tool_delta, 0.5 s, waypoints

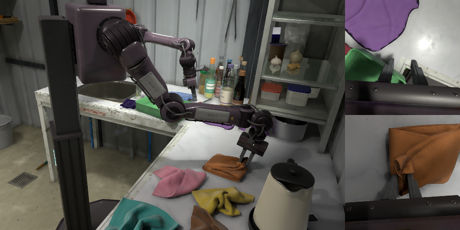R 332 636 940, -19 98 8, -87 -20 46, 20. L 146 516 1358, 26 96 -1, -5 0 -100, 34. Camera 676, 2 42 91, 100 -5 0

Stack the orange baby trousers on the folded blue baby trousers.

R501461493510499500500 L500500500
